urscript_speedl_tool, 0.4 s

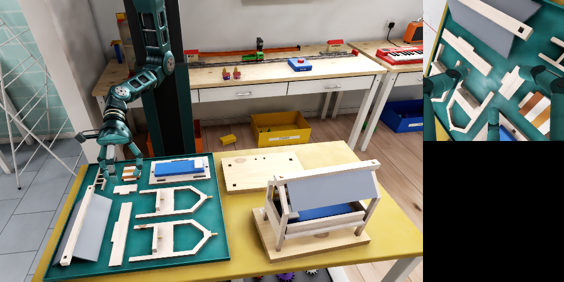R -292 537 546, 5 84 -54, -8 55 83, 81, tips 0 -49 153, 42 24 153, -42 24 153. Base. Camera 619, -2 61 79, 100 4 0

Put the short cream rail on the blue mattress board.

speedl(in_tool([-0.001, 0.032, 0.044, 0.00, -0.01, -0.01]), a=5)
rq_move(114)
set_thumb([0.000, 0.000, 0.000])
set_index([0.000, 0.000, 0.000])
set_middle([0.000, 0.000, 0.000])
set_base([0.000, 0.000, 0.000])
